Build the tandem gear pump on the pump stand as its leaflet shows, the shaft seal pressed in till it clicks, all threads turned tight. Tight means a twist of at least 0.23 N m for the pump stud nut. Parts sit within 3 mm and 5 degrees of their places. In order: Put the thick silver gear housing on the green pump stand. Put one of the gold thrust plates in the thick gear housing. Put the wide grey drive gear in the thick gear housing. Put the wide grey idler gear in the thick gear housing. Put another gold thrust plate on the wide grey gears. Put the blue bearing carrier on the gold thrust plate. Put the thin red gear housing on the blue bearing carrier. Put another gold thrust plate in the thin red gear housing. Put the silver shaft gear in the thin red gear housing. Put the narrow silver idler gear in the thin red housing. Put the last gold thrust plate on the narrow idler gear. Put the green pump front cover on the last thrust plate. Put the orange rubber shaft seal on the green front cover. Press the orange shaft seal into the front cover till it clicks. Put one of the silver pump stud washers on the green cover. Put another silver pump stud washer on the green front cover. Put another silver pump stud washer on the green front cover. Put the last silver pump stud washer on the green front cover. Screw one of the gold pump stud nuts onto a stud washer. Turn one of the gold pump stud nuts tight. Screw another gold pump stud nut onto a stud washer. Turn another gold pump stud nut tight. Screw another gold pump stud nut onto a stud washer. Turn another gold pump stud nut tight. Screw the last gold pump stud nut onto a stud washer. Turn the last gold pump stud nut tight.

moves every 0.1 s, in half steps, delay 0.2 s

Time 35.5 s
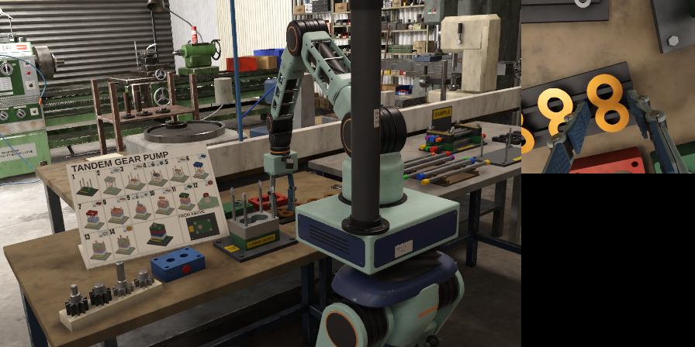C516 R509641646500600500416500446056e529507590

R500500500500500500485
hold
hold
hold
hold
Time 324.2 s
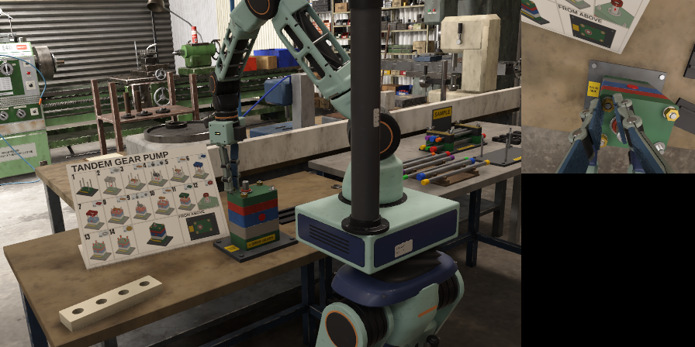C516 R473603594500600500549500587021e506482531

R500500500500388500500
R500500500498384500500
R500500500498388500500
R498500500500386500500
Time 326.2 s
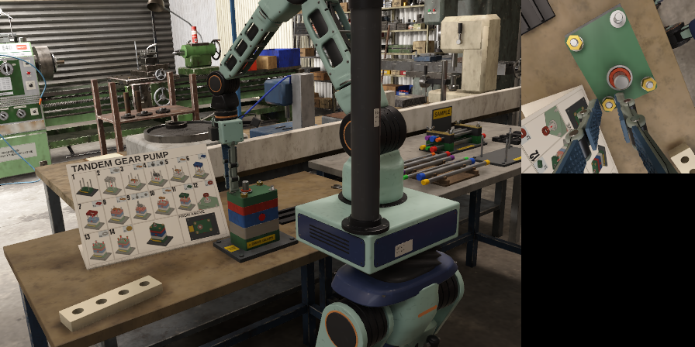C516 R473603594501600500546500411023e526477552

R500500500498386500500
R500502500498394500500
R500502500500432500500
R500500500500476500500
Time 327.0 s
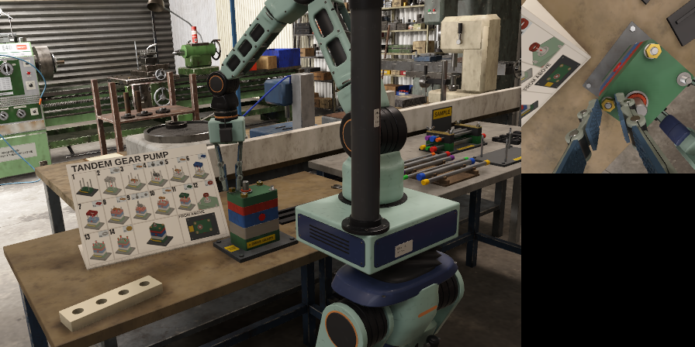C516 R473603594501600500600499496023e531478557

R500500498500560500500
R500500500500594500500
R500500500502610500500
R500500500502614500497
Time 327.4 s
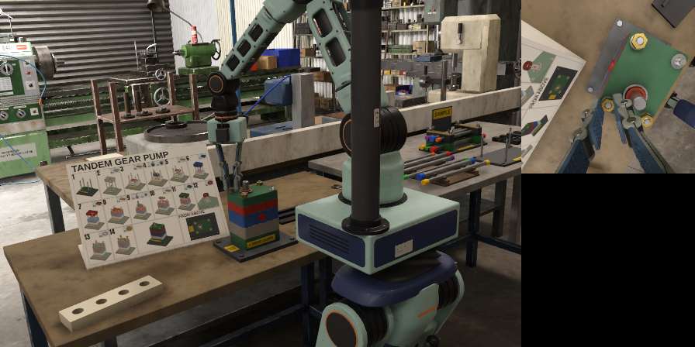C516 R473603594501600500593499464017e530478556

R500500500502614500497
R500500500500614500500
R500500500500612500500
R500500500502614500500
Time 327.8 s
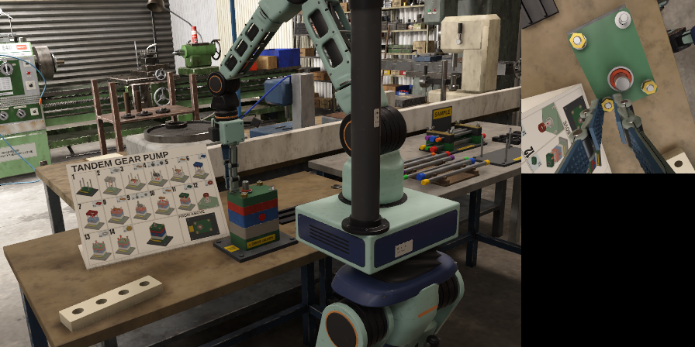C516 R473603594501600500534500406016e526477552

R500500500502612500500
R500500500500614500500
R500500502500614500500
R500500502502612500500
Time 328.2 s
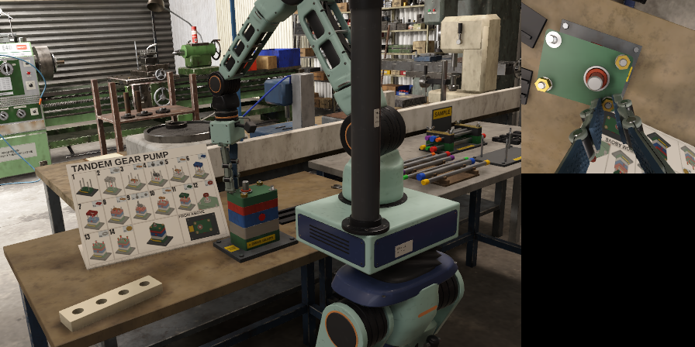C516 R473603594500600500451500413016e523477548

R500500502502614500500e478502476
R500500502500614500500
R500500502500612498500
R500500502502614498500
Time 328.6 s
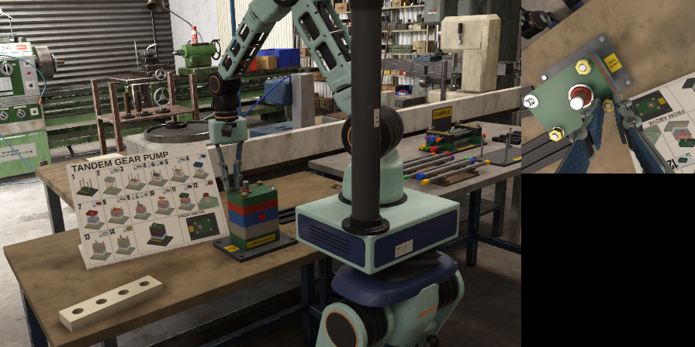C516 R473603594500600500402500479016e519477544

R502500502502614498500
R502500502502614500500
R502500502502612500500
R502500500502612500500
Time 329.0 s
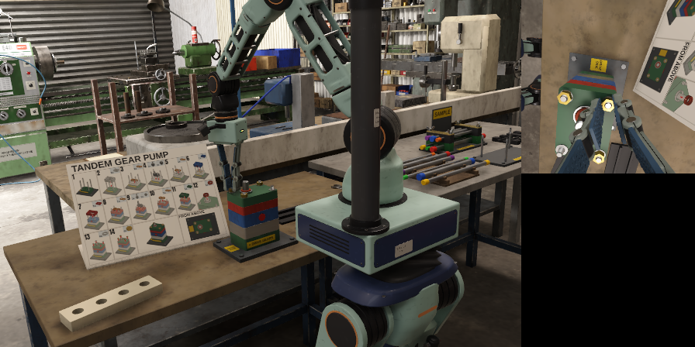C516 R473603594501600500421501561016e515478540

R502500500502614498500
R502500500502612498500
R502500500502614500500
R502500500500606500500
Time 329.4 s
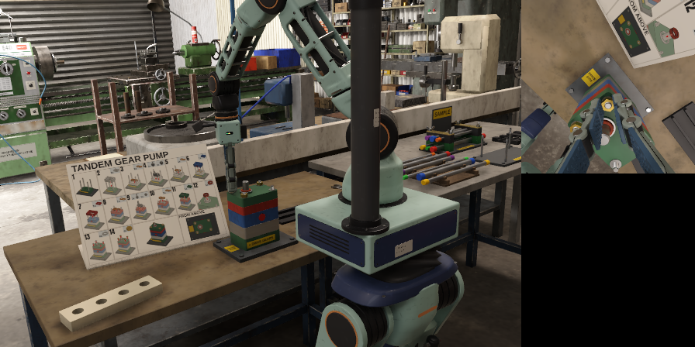C516 R473603594500600500493500600016e511480536

R502500500500568498500
hold
hold
hold
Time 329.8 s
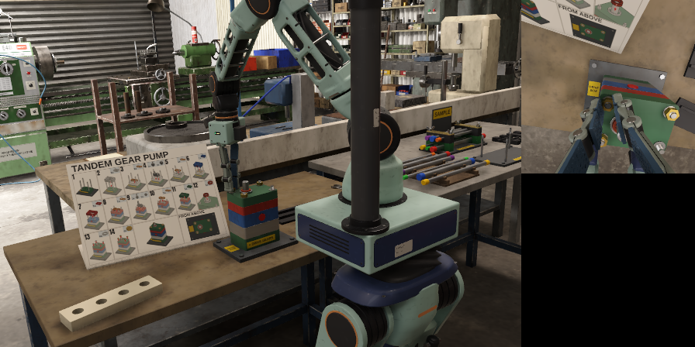C516 R473603594500600500553500585016e506481532

R502498500500490500507
R502498500500474500500
R502496500500436500500
R500498500500402500500
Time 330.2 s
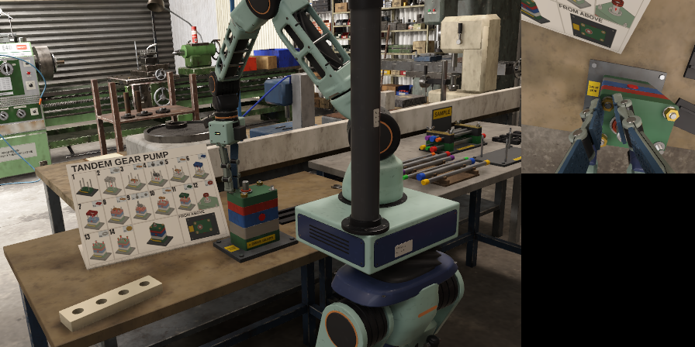C516 R473603594500600500548500588019e506481532

R498500500500386500500
R500500500498384500500
R500500500498384500500
R500500500500384500500
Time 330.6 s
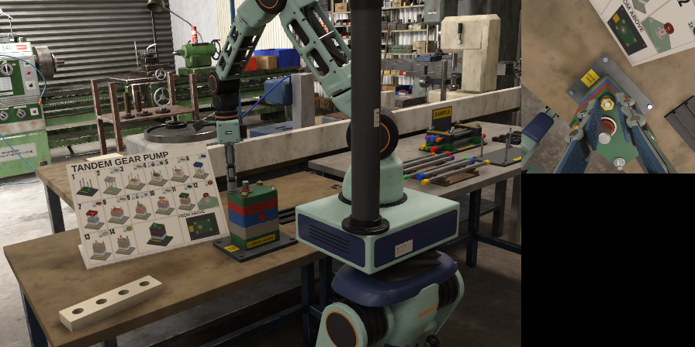C516 R473603594501600500479500598023e511479535

R500500500500386500500
R500500498498384500500
R500500500498386500500
R500500500498382500500
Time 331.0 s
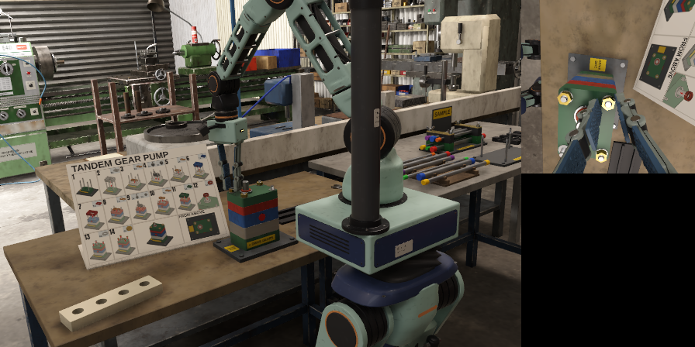C516 R473603594501600501412500547023e515478540

R500500500498384500500
R500500500498384500500
R500502500500386502500
R500502500500394502500
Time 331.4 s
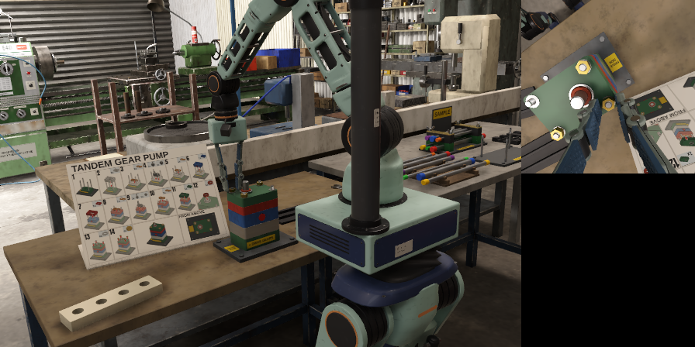C516 R473603594501600500408501461024e519477545

R500502500500432500500
R500500500498476500500
R500500500
R500500500500500500500
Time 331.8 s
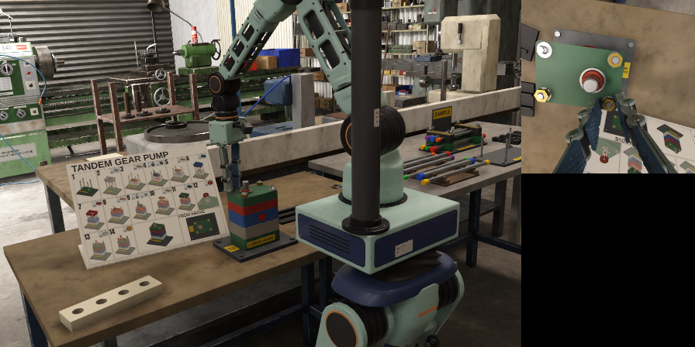C516 R473603594500600500447501415023e523477548

hold
R500500500500502500489
R500500500500510500500e493500493
R500500500500526500500
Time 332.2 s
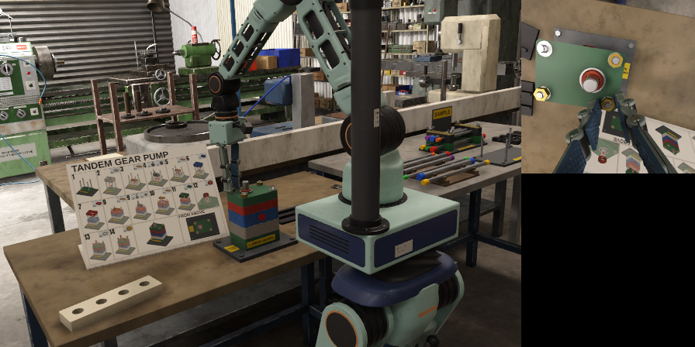C516 R473603594500600500448500415023e523477548

R500500500500560500500
R500500500500590500500
R500500500502606498494
R500500500502610498500
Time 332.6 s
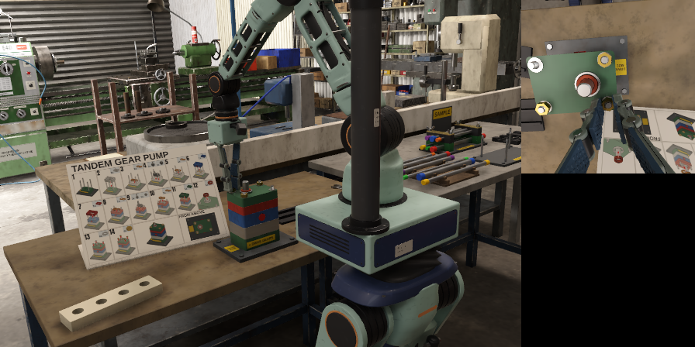C516 R473603594500600500424500435016e521477546

R500500500502610500500
R500500500500610500500
R500500500500610500500
R500500500502608500500
